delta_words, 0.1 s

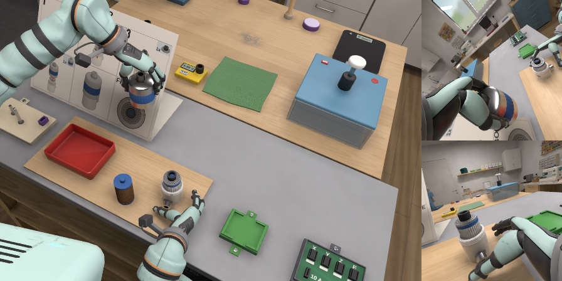R -11 743 396, -38 53 76, 90 0 44, 81, tips 13 -10 103, 18 89 104, 3 85 106. L -106 571 591, 0 100 0, -100 0 -1, 52, tips 13 -7 105, 17 -72 105, 4 -72 105. Base. Camera 778, 7 78 62, 100 -10 0

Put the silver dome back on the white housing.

R away 1t500500500i500497500m500502499 L near 1 close 15t501466492i499522496m501513498 B500500500
